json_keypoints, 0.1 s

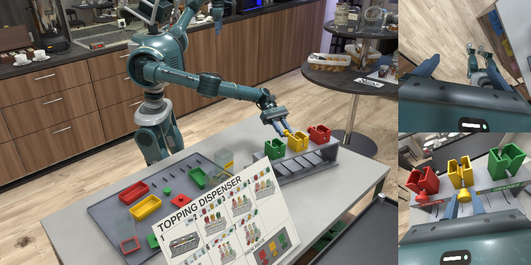R 647 -308 142, 49 -74 -46, -83 -55 0, 29. L 300 291 430, 0 0 -100, 0 -100 0, 110. Base. Camera 538 -1492 831, -18 85 -50, 98 18 -6
{"right": {"points": [588.9, -219.4, 197.8, 668.0, -294.5, 142.0, 626.9, -321.7, 142.1]}, "left": {"points": [300.3, 291.5, 549.9, 300.5, 226.5, 429.9, 300.3, 356.5, 429.9]}, "base": [0.0, 0.0, 0.000]}

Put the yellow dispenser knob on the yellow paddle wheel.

{"right": {"points": [590.1, -221.8, 196.6, 657.0, -304.8, 140.7, 640.1, -316.0, 140.7]}, "left": {"points": [300.4, 291.3, 550.1, 300.5, 226.3, 430.1, 300.3, 356.3, 430.1]}, "base": [0.1, 0.1, 0.000]}
